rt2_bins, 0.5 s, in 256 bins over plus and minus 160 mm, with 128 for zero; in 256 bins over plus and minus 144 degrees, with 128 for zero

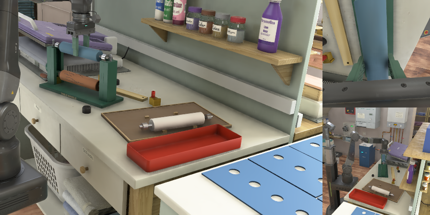R 499 169 177, 0 0 -100, -98 -17 0, 43. Camera -444 -1162 570, 69 64 -35, 70 -71 7

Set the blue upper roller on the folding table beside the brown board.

0 134 98 185 128 128 118 178
